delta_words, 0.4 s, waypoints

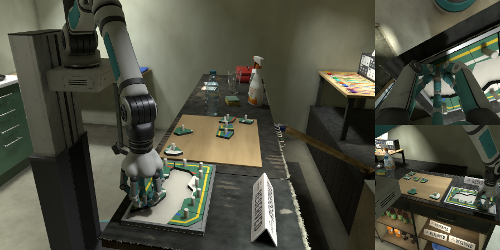R -115 472 633, 0 100 0, 100 0 -1, 25, tips 0 -20 146, 19 -6 146, 12 17 146, -12 17 146, -19 -6 146. Base. Camera 505, 0 38 93, 100 0 0

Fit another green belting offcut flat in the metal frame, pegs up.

R right 5 up 41 away 9 cw 1t500500500i500500501m499500501r500500501l500500500
